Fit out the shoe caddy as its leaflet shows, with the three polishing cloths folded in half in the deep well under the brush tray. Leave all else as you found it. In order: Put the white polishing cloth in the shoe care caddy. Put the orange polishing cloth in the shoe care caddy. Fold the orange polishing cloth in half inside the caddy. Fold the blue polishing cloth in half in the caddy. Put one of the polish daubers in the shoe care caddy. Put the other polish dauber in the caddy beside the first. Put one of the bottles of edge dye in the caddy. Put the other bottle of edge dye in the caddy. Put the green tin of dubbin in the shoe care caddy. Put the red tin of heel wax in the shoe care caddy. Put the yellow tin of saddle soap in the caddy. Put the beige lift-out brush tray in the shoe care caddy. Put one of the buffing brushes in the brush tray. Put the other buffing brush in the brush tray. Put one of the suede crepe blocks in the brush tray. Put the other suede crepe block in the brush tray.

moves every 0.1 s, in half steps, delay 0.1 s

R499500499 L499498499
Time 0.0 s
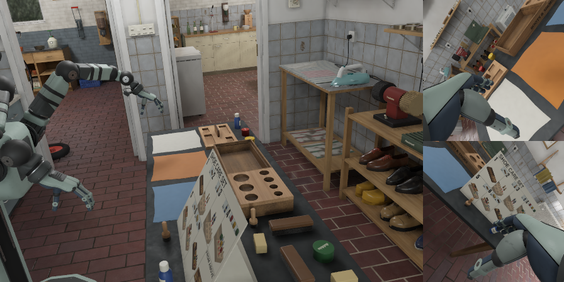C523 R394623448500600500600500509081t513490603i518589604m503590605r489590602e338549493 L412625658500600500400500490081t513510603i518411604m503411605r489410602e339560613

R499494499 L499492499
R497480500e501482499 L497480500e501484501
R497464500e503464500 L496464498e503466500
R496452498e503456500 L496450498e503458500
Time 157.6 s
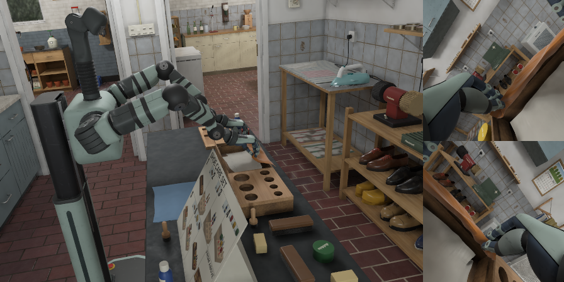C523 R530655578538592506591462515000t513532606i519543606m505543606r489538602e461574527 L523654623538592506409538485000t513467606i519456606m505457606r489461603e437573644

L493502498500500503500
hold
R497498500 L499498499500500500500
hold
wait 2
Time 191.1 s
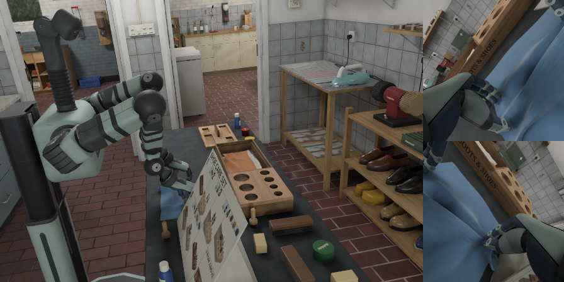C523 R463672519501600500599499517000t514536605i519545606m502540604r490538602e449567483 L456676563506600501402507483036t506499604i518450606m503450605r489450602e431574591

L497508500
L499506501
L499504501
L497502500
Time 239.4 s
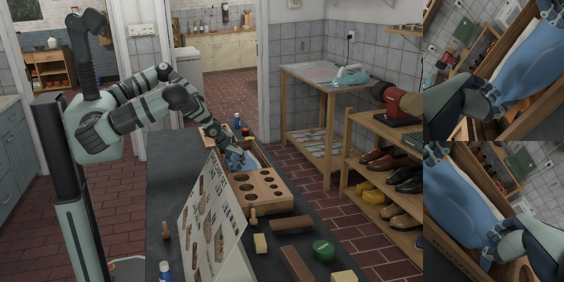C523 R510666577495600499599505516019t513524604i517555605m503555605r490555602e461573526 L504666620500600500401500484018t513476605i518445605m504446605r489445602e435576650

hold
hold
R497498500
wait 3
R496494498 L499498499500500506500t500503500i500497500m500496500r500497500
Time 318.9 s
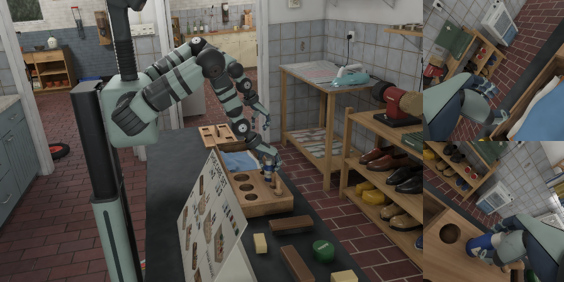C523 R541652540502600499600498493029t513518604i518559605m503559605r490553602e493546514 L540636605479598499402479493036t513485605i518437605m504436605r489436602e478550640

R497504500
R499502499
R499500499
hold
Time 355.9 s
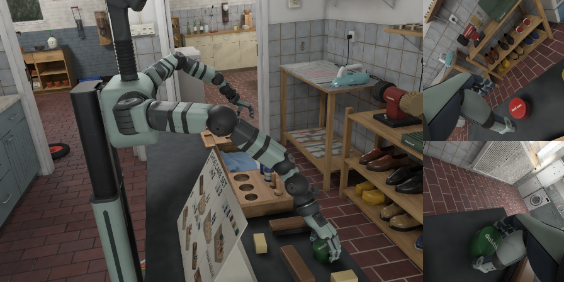C523 R567674450500600500559500419059t513502605i517572605m503576605r489579603e498582483 L530656695500600500407500464072t512503604i518418606m503418606r489418603e448569678

Rt500499500i501500500m500495500r500496500
Ri500501500m500495500r500496500
Rm500495500r500496500
Rt500504500i500498500m500499500r500494500
Rt500513500i500493500m500498500r500493500
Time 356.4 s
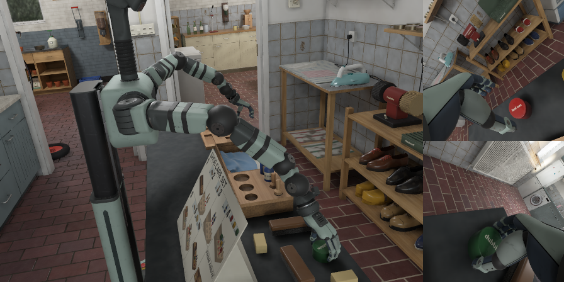C523 R567674450500600500559500419057t513501604i518572605m503571605r490573602e498582483 L530656695500600500407500464072t512503604i518418606m503418606r489418603e448569678

Rt501522499i500489499m500497499
Rt501522499i499489499m500495499
Rt501522498i499487499m500492499r500498500
Rr500498500
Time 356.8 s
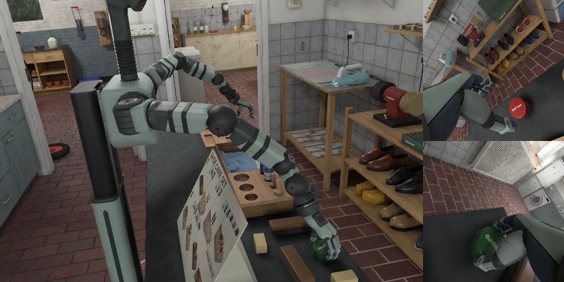C523 R567674450500600500559500419054t513505605i518571605m503572605r490567603e498582483 L530656695500600500407500464072t512503604i518418606m503418606r489418603e448569678

hold
Rr500497499
hold
R496496498
R496490498
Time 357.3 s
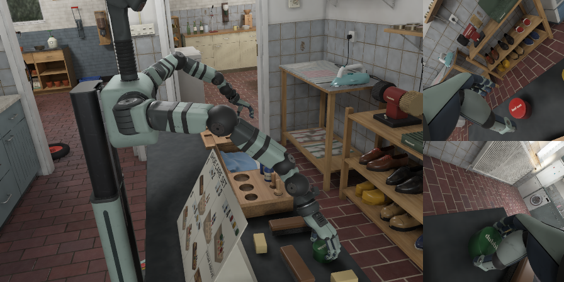C523 R567674450500600500559500419053t513505605i517570605m503571606r489565602e498582483 L530656695500600500407500464072t512503604i518418606m503418606r489418603e448569678

R497480500
R499468499
R499460499
R497452500
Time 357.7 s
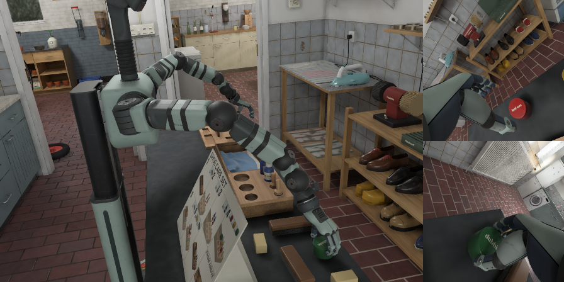C523 R567669450500600500559500419053t513505605i517570605m503571606r489565602e498578482 L530656695500600500407500464072t512503604i518418606m503418606r489418603e448569678

R496448501
R494448506
R490450515500498500500
R484450526500496500500
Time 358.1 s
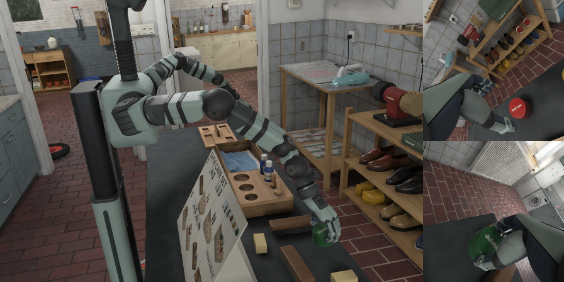C523 R567658451500600500559500419053t513505605i517570605m503571606r489565602e497569481 L530656695500600500407500464072t512503604i518418606m503418606r489418603e448569678

R478450538500494500500t499521498
R473450547500494500500
R472452554500494500500
R470452556500494500500
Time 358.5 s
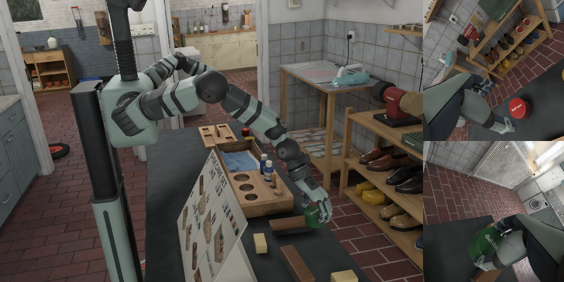C523 R562648460500600500562500422053t512505605i517570605m503571606r489565602e493556481 L530656695500600500407500464072t512503604i518418606m503418606r489418603e448569678

R469452557500492500500
R469454557500492500500e480456508
R467458559500492500500 Le503506500
R467464561501492501500
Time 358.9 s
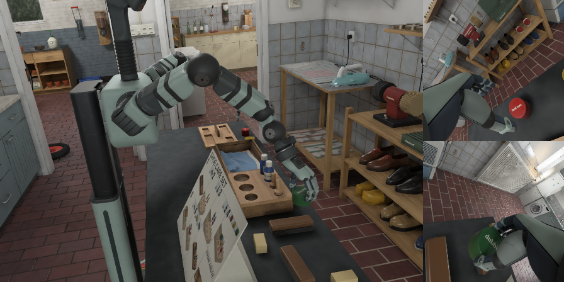C523 R556639471500600500566499425053t512505605i517570605m503571606r489565602e488545483 L530656695500600500407500464072t512503604i518418606m503418606r489418603e448569678

R464472567501490501500
R461480573500488500500
R463486577500486500500
R461488578500486500500
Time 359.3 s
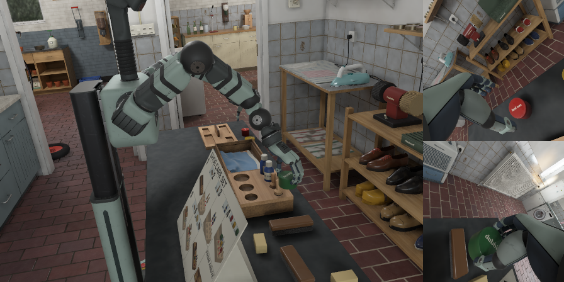C523 R548632488500600500573500431053t512505605i517570605m503571606r489565602e484537487 L530656695500600500407500464072t512503604i518418606m503418606r489418603e448570678

R460492580501488501500
R460492580501488501500
R458492578500486500500
R460492577500486500500
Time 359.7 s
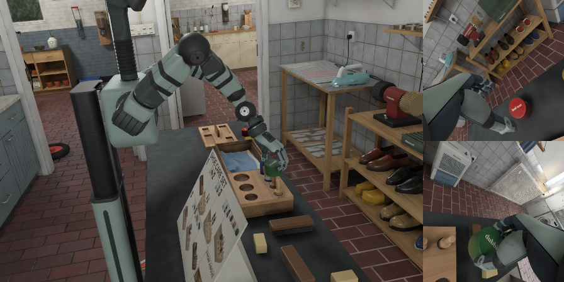C523 R539631506500600500579500439053t512505605i517570605m503571606r489565602e483532496 L530656695500600500407500464072t512503604i518418606m503418606r489418603e448570678

R460494574500484500500
R460498571501482501500
R460502568503482500500
R459504567501482499500
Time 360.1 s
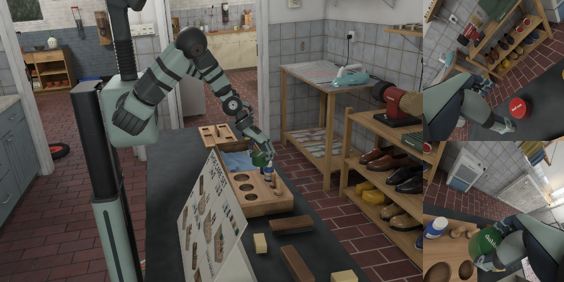C523 R530630523500600500586500449053t512505605i517570605m503571606r489565602e481529505 L530656695500600500407500464072t512503604i518418606m503418606r489418603e448570678

R459504564500480500500e498500538
R459504564501480501500e498502535
R460506560501480501500t501521498e498504538
R465512553500482500500e500506541
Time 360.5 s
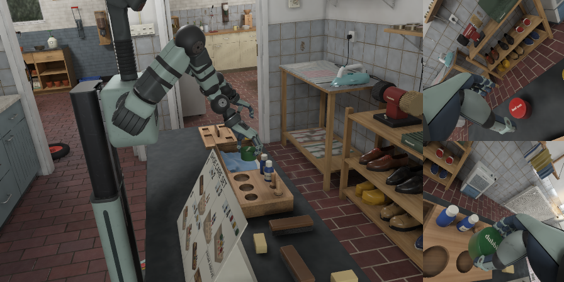C523 R523631536500600500592500461053t512505605i517570605m503571606r489565602e479528514 L530656695500600500407500464072t512503604i518418606m503418606r489418603e448570678

R472520543500486500500e505514537
R479528531500488500500
R487532518501492499500
R490536510501494501500
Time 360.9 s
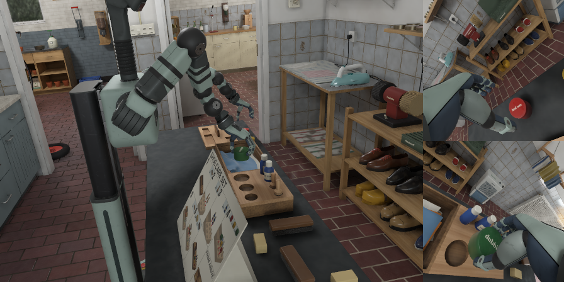C523 R517636546500600500596500472053t512505605i517570605m503571606r489565602e480531522 L530656695500600500407500464072t512503604i518418606m503418606r489418603e448570678

R493538504501496501500
R494538503501496499500
R496534501
R496532498
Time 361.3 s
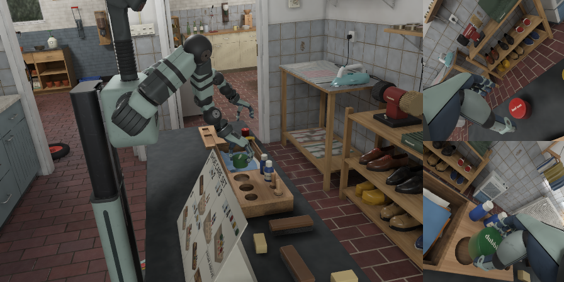C523 R515645548500600500597500476053t512505605i517570605m503571606r489565602e483537526 L530656695500600500407500464072t512503604i518418606m503418606r489418603e448570678

R497528497
R499524499
R497518497
R497512497
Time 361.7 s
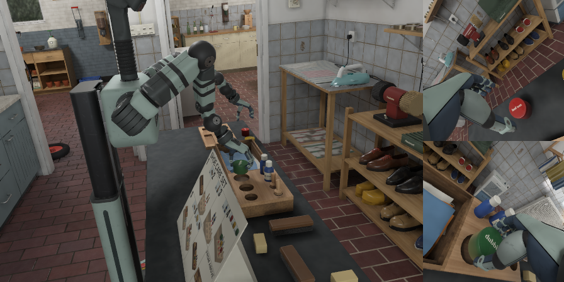C523 R515652548500600500597500476053t512505605i517570605m503571606r489565602e486542530 L530656695500600500407500464072t512503604i518418606m503418606r489418603e448570678

R499504499
hold
hold
R497502497
R499506496
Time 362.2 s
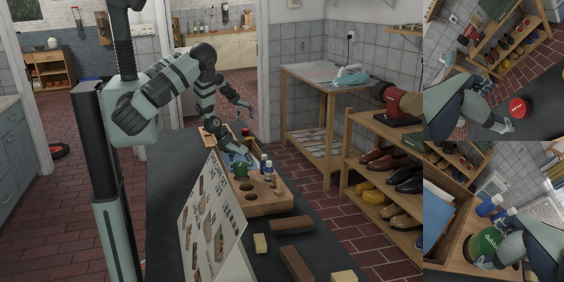C523 R515653548500600500597500476053t512505605i517570605m503571606r489565602e487543530 L530656695500600500407500464072t512503604i518418606m503418606r489418603e448570678

R500508497
R500510497
R497510497
R497510497t502521498m501492498r500499501
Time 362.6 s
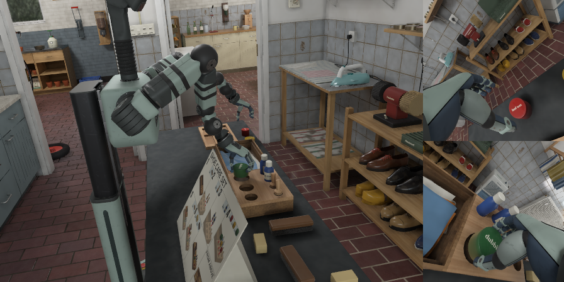C523 R515655548500600500597500476053t512505605i517570605m503571606r489565602e488545531 L530656695500600500407500464072t512503604i518418606m503418606r489418603e448570678

R499508496
R499506496
R499502499
hold
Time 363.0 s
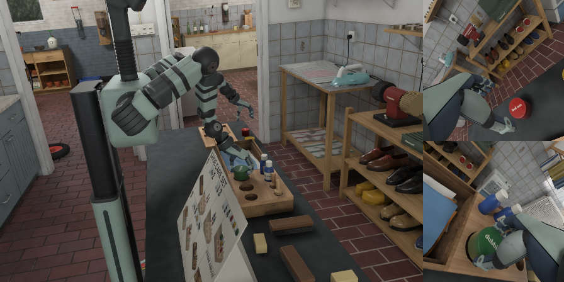C523 R515657547500600500597500476053t513505605i518570605m503571605r489565603e489547531 L530656695500600500407500464072t512503604i518418606m503418606r489418603e448570678

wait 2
R497500497
hold
R497504497
R499506499
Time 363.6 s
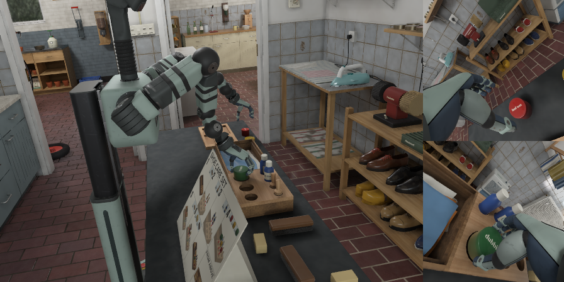C523 R515657547500600500597500476053t513505605i518570605m503571605r489565603e489547532 L530656695500600500407500464072t512503604i518418606m503418606r489418603e448570678

R499506499
R497504497t500521498
R497504497
R499506499
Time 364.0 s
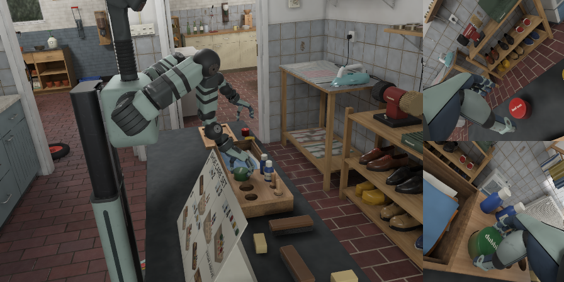C523 R515659547500600500597500476053t513505605i518570605m503571605r489565603e489549532 L530656695500600500407500464072t512503604i518418606m503418606r489418603e448570678

R499506499e509512495
R497506497e512516489
R497504497e513514485
Re509512489
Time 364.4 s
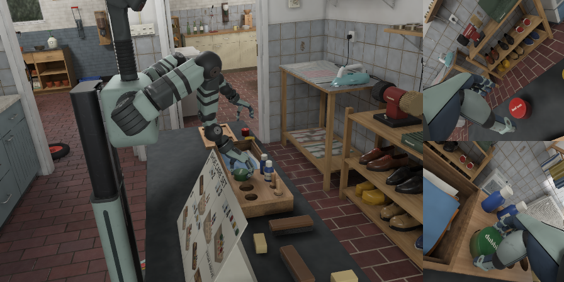C523 R515661547500600500597500476053t513505605i518570605m503571605r489565603e491551531 L530656695500600500407500464072t512503604i518418606m503418606r489418603e448570678

R499500499500500500500
hold
hold
Rt499516499i500491499m501494499
Rt500505500i500497500m500498500r500499500
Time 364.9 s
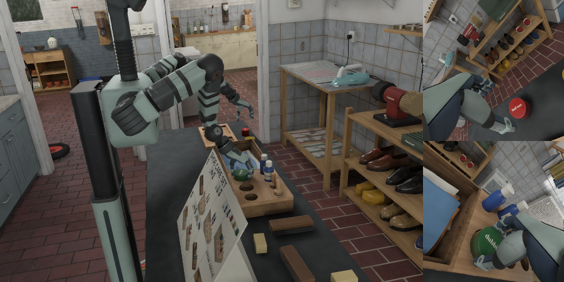C523 R515661547500600500597500476053t513505605i518570605m503571605r489565603e492552530 L530656695500600500407500464072t512503604i518418606m503418606r489418603e448570678

Rt500499500i500501500m500501500r500501500
hold
Ri500501500m500501500r500502500
Rt500499500i500501500m500501500r500502500
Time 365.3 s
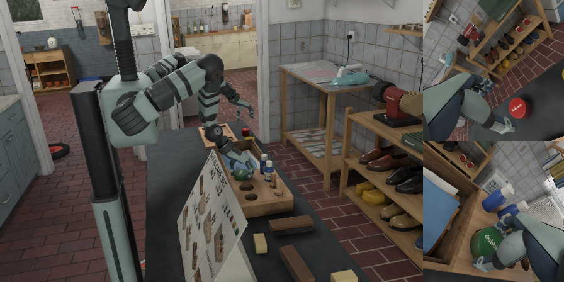C523 R515661547500600500597500476057t513502605i518572605m503572605r489566603e492552530 L530656695500600500407500464072t512503604i518418606m503418606r489418603e448570678

Rt500498500i500503500m500503500r500504500
Rt500493500i500508500m500508500r500508500
Rt500491500i500511500m500511500r500513499
Rt500494500r500514499
